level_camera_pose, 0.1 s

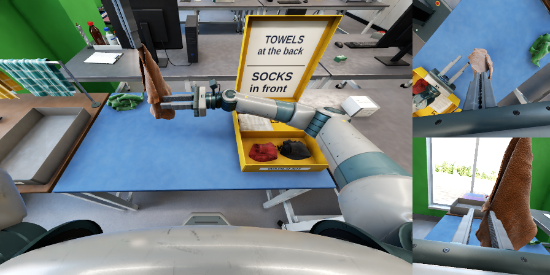R -165 371 438, -100 4 0, 0 0 100, 32. L -221 179 490, 0 100 0, -82 0 57, 3. Base. Head 0 54. Camera 651, 0 82 58, 100 0 0
R459593360400504500500500600032 L445545373500600500418500557003 B500500500 E500500

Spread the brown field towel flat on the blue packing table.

L445545373500600500418500557001
